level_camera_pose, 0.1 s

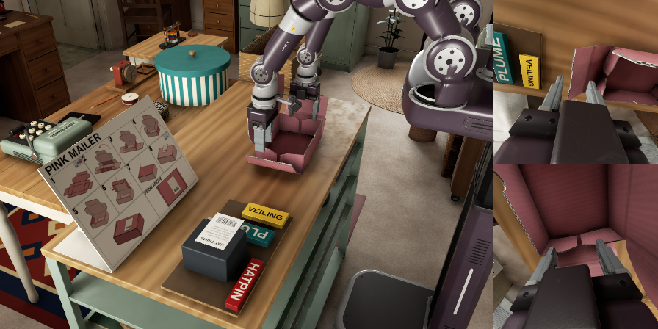R 196 746 1426, 0 100 0, -91 0 40, 76. L 46 672 1112, 1 100 3, 40 -3 92, 46. Base. Camera 1689, 0 56 83, 100 0 0
R549687606500600500409500540076 L511668528501600503540497592046 B500500500

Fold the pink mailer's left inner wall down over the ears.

R549688606499600500409499541076 L508673519504599512539488591046
